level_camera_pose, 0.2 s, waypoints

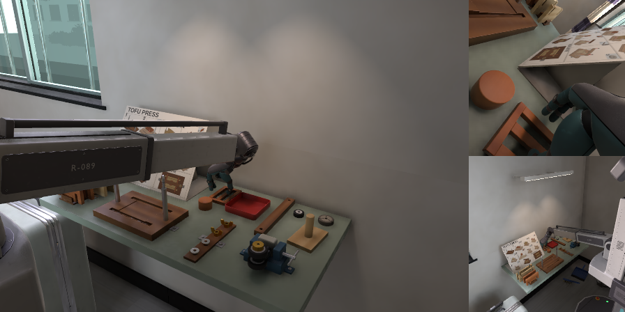R -41 564 1124, 11 98 18, -86 0 51, 52, tips 15 14 122, 24 82 123, 6 81 123, -9 32 78, -18 32 71. Base. Camera 597, 1 36 93, 100 -2 0
R490641531511598518414500551052t500500500i500500500m500500500r500500500l500500500 B500500500

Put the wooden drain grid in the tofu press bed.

R490641531511598518414500551050t500498500i500498500m500499500r500500499l501500500
